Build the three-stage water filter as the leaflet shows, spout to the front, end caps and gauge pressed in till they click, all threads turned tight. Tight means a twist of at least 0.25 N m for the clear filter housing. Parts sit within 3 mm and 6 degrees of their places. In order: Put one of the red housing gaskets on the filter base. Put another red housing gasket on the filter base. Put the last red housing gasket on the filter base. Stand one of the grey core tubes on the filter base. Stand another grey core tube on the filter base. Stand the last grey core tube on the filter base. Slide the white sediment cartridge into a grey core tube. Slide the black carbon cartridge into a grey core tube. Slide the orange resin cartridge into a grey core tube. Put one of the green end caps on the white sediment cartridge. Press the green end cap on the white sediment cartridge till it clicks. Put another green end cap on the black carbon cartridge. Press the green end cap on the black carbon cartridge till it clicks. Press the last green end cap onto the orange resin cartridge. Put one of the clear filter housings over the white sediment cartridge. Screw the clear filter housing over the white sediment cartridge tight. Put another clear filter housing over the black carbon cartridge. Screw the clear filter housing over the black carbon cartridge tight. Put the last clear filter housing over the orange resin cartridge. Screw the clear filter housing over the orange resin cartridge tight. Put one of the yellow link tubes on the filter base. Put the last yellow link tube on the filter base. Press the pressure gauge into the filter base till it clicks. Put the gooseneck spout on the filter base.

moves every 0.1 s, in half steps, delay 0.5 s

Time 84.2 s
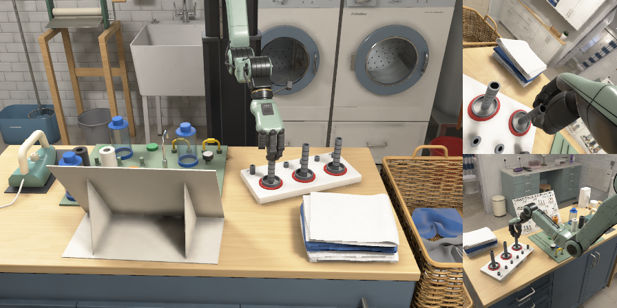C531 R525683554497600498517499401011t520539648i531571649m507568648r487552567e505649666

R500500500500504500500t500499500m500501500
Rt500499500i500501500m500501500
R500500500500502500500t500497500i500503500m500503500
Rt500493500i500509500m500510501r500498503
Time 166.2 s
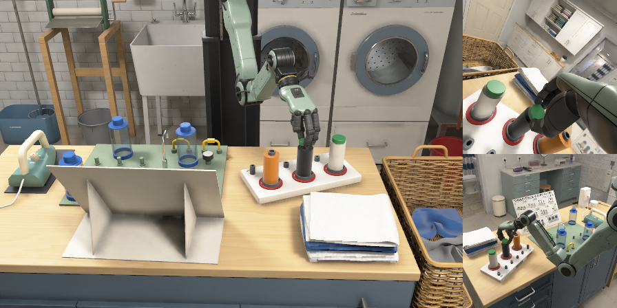C531 R552676564505598480529480406034t520529649i530582650m508582650r487552567e514680666

R503504492523500508500
R502502494515500505500
R501500498506500502500
hold
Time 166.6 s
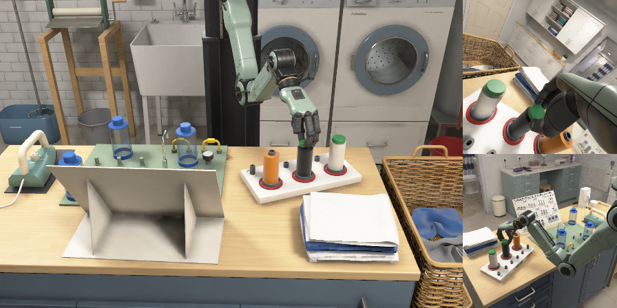C531 R552677564504598483529482406034t520529649i530582650m508582650r487552567e514680665

hold
hold
hold
R500502500502500501500t501524493i499488497m499488495r500500501
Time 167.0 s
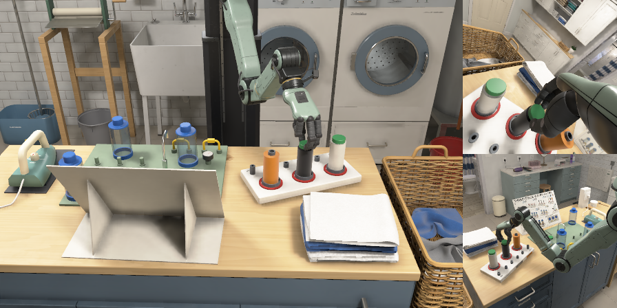C531 R553678563500600494530495405034t520529649i530582650m508582650r487552567e517675658

R500502500506500502500t502533490i499484496m499483494
R501502498506500502500t502533489m499483494
R501504496506500502500t503533489i498484496
R501510498r500500499
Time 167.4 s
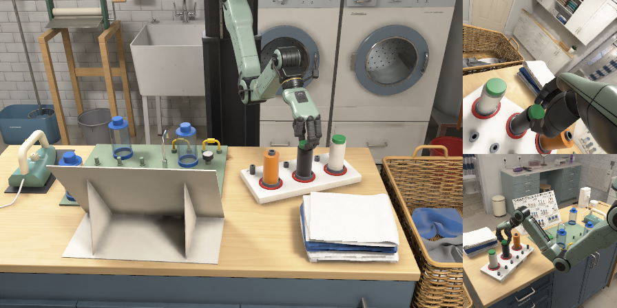C531 R552678563500600495530495405034t520529649i530582650m508582650r487552567e517675658

R498518499m500483493
R497526501
R499532502
R500532500
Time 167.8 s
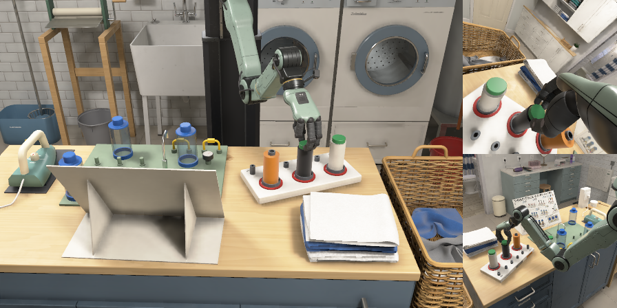C531 R553679563499600498530498405032t519530648i532581650m508582649r487552568e517674656

R500524500t504533489m500487497
hold
R500522500
R500516500
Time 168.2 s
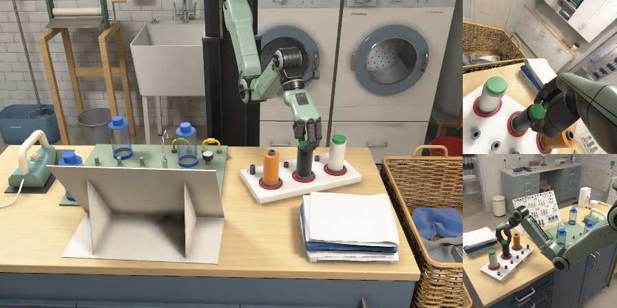C531 R552680563499600498530499405030t519531648i532581650m508580648r487552567e517674656

R500508500
R500506500
hold
hold
